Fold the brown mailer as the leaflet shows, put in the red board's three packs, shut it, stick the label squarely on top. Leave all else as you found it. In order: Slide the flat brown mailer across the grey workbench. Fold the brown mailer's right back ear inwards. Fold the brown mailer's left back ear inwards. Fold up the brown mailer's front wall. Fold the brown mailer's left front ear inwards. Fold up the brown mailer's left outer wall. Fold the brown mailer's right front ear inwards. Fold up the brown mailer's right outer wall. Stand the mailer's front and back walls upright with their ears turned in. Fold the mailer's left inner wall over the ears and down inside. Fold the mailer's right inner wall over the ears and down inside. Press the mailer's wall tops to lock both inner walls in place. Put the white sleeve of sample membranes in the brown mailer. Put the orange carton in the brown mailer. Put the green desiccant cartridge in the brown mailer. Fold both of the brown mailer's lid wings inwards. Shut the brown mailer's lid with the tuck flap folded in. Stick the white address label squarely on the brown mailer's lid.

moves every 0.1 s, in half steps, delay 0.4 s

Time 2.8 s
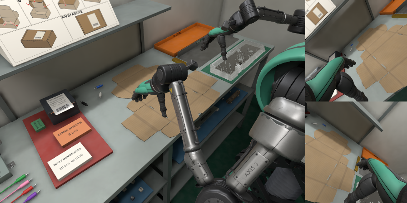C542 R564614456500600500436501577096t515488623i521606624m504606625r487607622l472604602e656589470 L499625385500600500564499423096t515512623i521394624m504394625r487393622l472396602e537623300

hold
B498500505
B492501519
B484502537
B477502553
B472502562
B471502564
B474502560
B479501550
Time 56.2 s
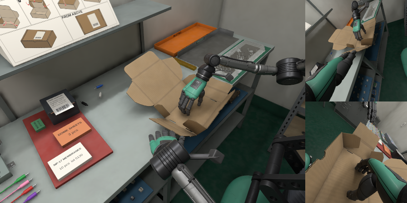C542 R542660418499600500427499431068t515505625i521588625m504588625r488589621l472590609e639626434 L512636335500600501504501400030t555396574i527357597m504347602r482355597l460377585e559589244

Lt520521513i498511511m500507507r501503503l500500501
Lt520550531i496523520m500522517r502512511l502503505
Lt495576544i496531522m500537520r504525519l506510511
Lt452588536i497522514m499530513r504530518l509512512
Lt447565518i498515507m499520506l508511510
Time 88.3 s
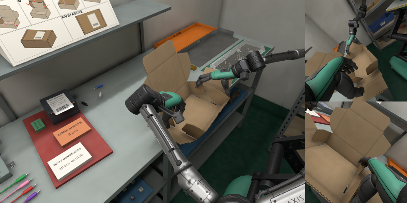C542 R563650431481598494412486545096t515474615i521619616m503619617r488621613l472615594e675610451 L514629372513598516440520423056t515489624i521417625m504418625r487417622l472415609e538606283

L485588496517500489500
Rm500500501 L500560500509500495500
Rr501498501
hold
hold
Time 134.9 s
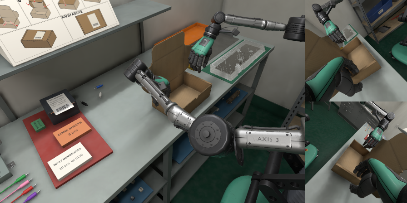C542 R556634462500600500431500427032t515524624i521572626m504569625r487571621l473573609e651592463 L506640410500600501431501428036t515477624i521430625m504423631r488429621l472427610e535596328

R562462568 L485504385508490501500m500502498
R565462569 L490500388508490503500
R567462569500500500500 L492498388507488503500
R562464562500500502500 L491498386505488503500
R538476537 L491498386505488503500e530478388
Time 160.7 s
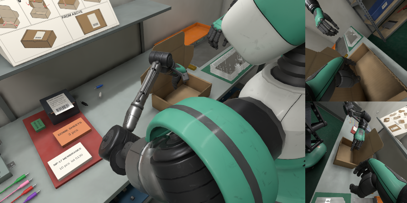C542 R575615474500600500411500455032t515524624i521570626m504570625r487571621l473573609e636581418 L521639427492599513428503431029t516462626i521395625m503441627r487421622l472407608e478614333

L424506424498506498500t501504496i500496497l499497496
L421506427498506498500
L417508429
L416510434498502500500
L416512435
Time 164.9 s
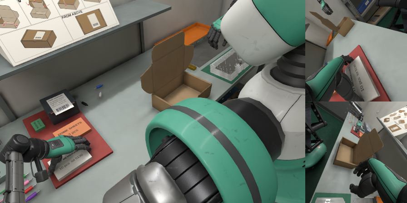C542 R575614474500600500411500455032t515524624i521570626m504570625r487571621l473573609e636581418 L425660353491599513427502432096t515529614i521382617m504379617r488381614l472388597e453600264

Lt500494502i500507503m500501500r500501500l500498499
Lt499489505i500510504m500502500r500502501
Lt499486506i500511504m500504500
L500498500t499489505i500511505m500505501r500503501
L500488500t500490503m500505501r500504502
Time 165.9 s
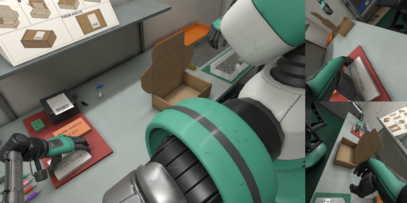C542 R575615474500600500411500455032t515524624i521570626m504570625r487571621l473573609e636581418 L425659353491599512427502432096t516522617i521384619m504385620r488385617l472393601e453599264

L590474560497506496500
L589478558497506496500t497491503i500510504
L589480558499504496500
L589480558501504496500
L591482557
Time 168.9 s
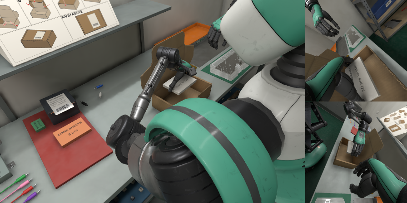C542 R575614474500600500411500455032t515524624i521570626m504570625r487571621l473573609e636581418 L529639436490599512431502427096t515524617i521385619m504386621r488386618l472393601e483610340

L500564498
L500562500
L502548500
L500532498
L500514498t497494502i499511504m501506501r501504501
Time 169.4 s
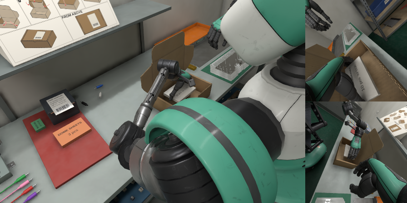C542 R575614474500600500411500455032t515524624i521570626m504570625r487571621l473573609e636581418 L529653436491599512431502427096t516522617i521385619m504385621r488386618l472393601e485614337

L500504500
hold
hold
Lt502496502i500508503m500504501r500502501
Lt498498501i500503501m500501500r500501500
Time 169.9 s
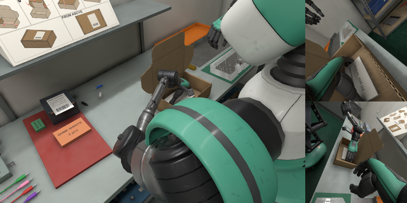C542 R575614474500600500411500455032t515524624i521570626m504570625r487571621l473573609e636581418 L529662436490599512431502427096t516522617i521385619m504386621r488386618l472393601e487617336

Lt499500500i500499500m500499500r500499500
Lt502501499i500499499m500499499r500499499l500498499
Lt499501499i500499499m500499499r500498499l500497498
Lt501502498i500499498m500498498r500498498l500497497
Lt499505497i500494495m500494495r500493495l500493495
Lt496510490i500488490m500490491r500492493l499489490
Lt497510489i500489491m500491492r500489491l498486486
Lt500505493m500492493r500491492
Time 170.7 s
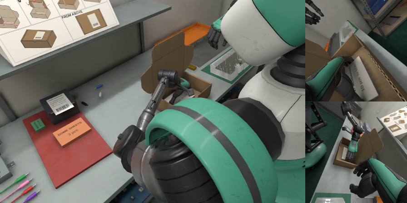C542 R575614474500600500411500455032t515524624i521570626m504570625r487571621l473573609e636581418 L529662436490599512431502427096t516525616i521382617m504383620r488384616l472392600e487617336

Lt501501498
Lt501500501
L500496498t501500501l499497496
L500472500
L500448500l499497496
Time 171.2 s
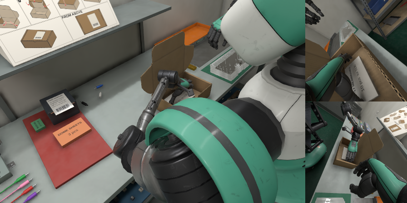C542 R575614474500600500411500455032t515524624i521570626m504570625r487571621l473573609e636581418 L529662436491599512431502427096t514536605i521370607m504371609r488370605l471380589e487617336

L500434500
L500434500l499497496
L500434500l499497496
L495440495e483478509
L471456466496508503500l499497496
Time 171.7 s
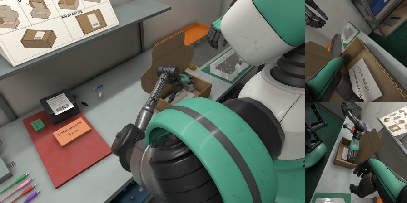C542 R575614474500600500411500455032t515524624i521570626m504570625r487571621l473573609e636581418 L529655436490599512431502427096t515536606i521370607m504370608r488369604l471379588e486616336

L444478431494516503500
L429490413492518501500
L426494410492518499500
L428494411494516501500
L427496414494514501500
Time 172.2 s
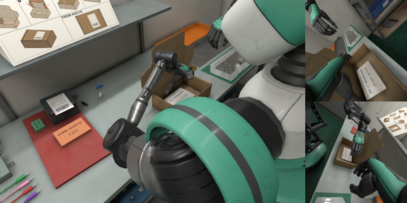C542 R575615474500600500411500455032t515524624i521570626m504570625r487571621l473573609e636581418 L525641431490599511429500430096t515536606i521370607m504370608r488369604l470378586e480612337

L423498418494512501500
L416500423496510501500
L409504430496508501500
L404508437496506499500
L400510450498504498500
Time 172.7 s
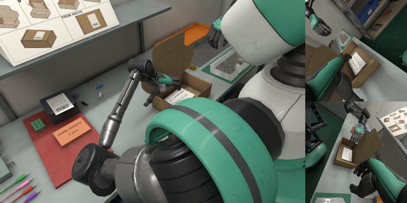C542 R575615474500600500411500455032t515524624i521570626m504570625r487571621l473573609e636581418 L506639408491599508419497441096t515536606i521370607m504370608r488369604l470377586e465613318

L395514459
L392516469
L390518478500498500500
L389520486500494500500
L390522492500492500500
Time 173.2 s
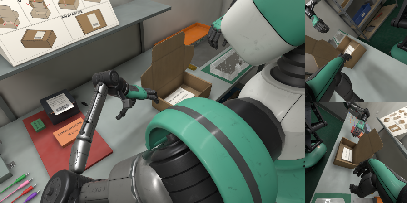C542 R575614474500600500411500455032t515524624i521570626m504570625r487571621l473573609e636581418 L481640392492599508416497446096t515536606i521370607m504370608r488369604l470377586e455610299

L390520496502492502500
L391520498504492501500
L390518496504490501500
L390518494504488501500
L389514488506486501500
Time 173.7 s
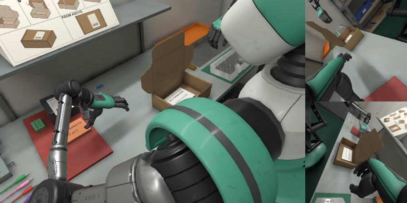C542 R575614474500600500411500455032t515524624i521570626m504570625r487571621l473573609e636581418 L452646388492599508418498443096t515536606i521370607m504370608r488369604l470377586e452606293

L399512486506486501500
L438506489504490501500
L477502495
hold
hold
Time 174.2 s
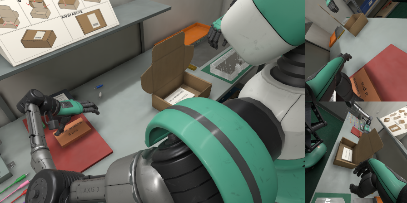C542 R575614474500600500411500455032t515524624i521570626m504570625r487571621l473573609e636581418 L423651386492599512425502434096t515536606i521370607m504370608r488369604l470377586e451604297

hold
hold
L500516500
L500534502
L500542502
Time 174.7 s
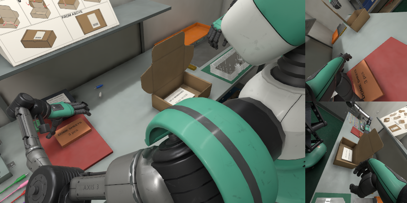C542 R575614474500600500411500455032t515524624i521570626m504570625r487571621l473573609e636581418 L417651385491599513427502432096t515536606i521370607m504370608r488369604l470377586e451602299

L500538502
L500524500
hold
hold
hold
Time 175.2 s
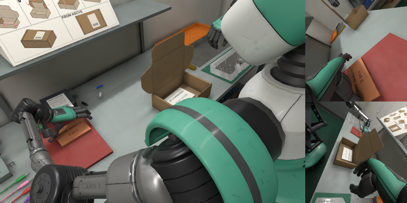C542 R575614474500600500411500455032t515524624i521570626m504570625r487571621l473573609e636581418 L417658386491599513427502432096t515536606i521370607m504370608r488369604l470377586e452604301

hold
Lt500497503i500504503m500503503r500503503l501504504
Lt500495505i500506505m500505505r500505505l502505506
Lr500505504l501505506
Lt500497503i500505504m500505504r500505504l500505505
Lt500497502i500505504m500505504r500505504l500505505
Lt500497502i500505504m500505504r500505504l500505504
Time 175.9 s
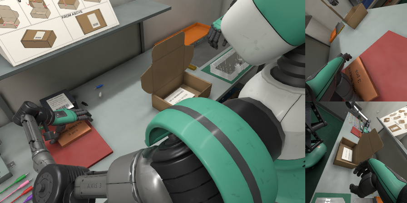C542 R575614474500600500411500455032t515524624i521570626m504570625r487571621l473573609e636581418 L417660386491599513427502432096t515536607i521371607m504370609r488370605l471379588e452605301

Lt500497502i500504504m500505504r500505504l500505504
Lt500497502i500505504m500505504r500505504l500507505
Lt500497502i500506504m500505504r500505504l500507505
Lt500496503i500508505m500506504r500506504
Li500502501m500506503r499506504
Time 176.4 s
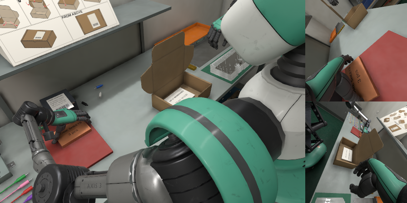C542 R575614474500600500411500455032t515524624i521570626m504570625r487571621l473573609e636581418 L417660386491599513427502432096t515529613i521380615m504379616r488378612l472389598e452605301

Lt500501499m500506503r499506503
Lt500496501i500508503m500502500r500502501l500498499
Lt499491504i500510505m500502500r500503501
Lt499485506i500511505m500503500
Lt499486505i500512504m500504500r501503501
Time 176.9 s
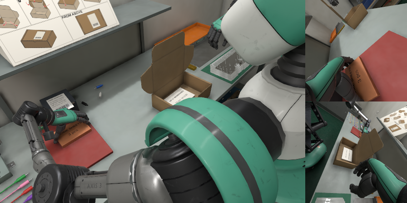C542 R575614474500600500411500455032t515524624i521570626m504570625r487571621l473573609e636581418 L417660386491599513427502432096t515525617i521384619m504386622r488386618l472398604e452605301

L500500500m500505501r501504501
L500488500
L508472501
L540464508496504501500e493494481
L577466513494510501500t497490503i500513505
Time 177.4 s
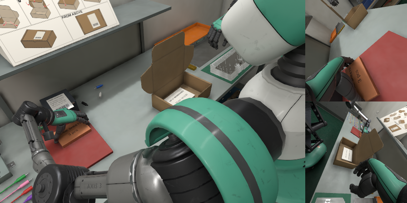C542 R575614474500600500411500455032t515524624i521570626m504570625r487571621l473573609e636581418 L417660386491599513427502432096t515522618i521386620m504387622r488387619l472396603e452605301

L601470512494512499500
L610474508494512499500
L614476504494510499500
L613474502496508499500t497491502m500506501
L612472504500508498500
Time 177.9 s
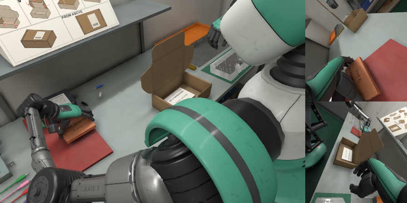C542 R575614474500600500411500455032t515524624i521570626m504570625r487571621l473573609e636581418 L425654387491599511424500435096t516521619i521386620m504387622r488387619l472396603e451604298

L610472508502508498500
L611472512
L610474518502502498500e507508517
L607474527502502498500
L606474533504502497500
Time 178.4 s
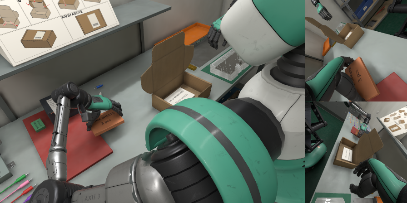C542 R575614474500600500411500455032t515524624i521570626m504570625r487571621l473573609e636581418 L455647388491599508419497442096t516521619i521386620m504387622r488387619l472396603e453607292

L603476542504498497500t496492502
L600478550504496497500
L596482561504494497500
L591486568504492497500
L585490572504492499500
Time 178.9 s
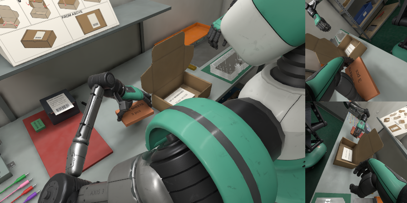C542 R575614474500600500411500455032t515524624i521570626m504570625r487571621l473573609e636581418 L484640394492599509417499444096t516520618i521386620m504387622r488387619l472396603e455610298

L582494579504490499500
L577500584504486499500
L572506589504484499500
L566512591502482502500t498493502i499514505
L557514589502482502500
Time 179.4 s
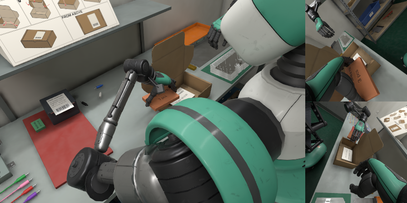C542 R575614474500600500411500455032t515524624i521570626m504570625r487571621l473573609e636581418 L509636410493599511421501439096t515521618i521386620m504387622r488387619l472396603e464613318

L534510556502488502500
L511504519
L498500500
hold
hold
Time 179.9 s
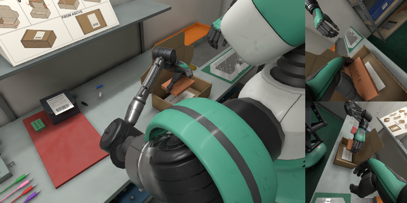C542 R575614474500600500411500455032t515524624i521570626m504570625r487571621l473573609e636581418 L527638434491599511430502428096t515521618i521386620m504388622r488387619l472396603e480610338

hold
L500522500
L500544498
L500556498
L500558500
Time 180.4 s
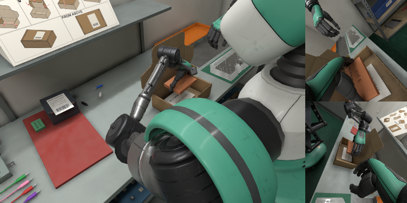C542 R575614474500600500411500455032t515524624i521570626m504570625r487571621l473573609e636581418 L529638436490599512432502427096t515521618i521386620m504388622r488387619l472396603e482610340

L500556500
L500552498
L500540498
L502528498
L502512500
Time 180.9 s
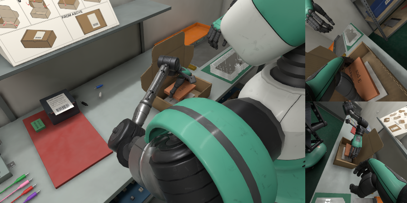C542 R575614474500600500411500455032t515524624i521570626m504570625r487571621l473573609e636581418 L529649436490599512432502427096t515521618i521386620m504388622r488387619l472396603e484613338

hold
L500502500t499493502
hold
Lt501494502i499510503m500505501r500503501
Lt500498501i500503501m500501500r500501500
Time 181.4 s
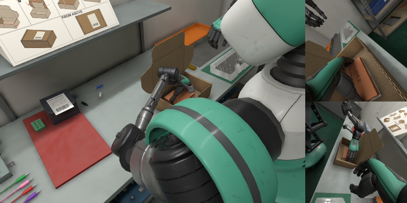C542 R575614474500600500411500455032t515524624i521570626m504570625r487571621l473573609e636581418 L529658436490599512432502427096t514521618i521386620m504388622r488388619l472396603e486616336

Lt499500500i500499500m500499500r500499500
Lt499501499i500499499m500498499r500498499l500499499
Lt500501499i500499499m500498498r500498499l500498498
Lt502502499i500499499m500498498r500498498l500496498
Lt500505497i500494496m500495496r500494495l499491494
Lt500505496i500493494m500494496r500493495l499487490
Lt498504496i500496496
Lt500499500i500500499r500498499l500494495
L500494500
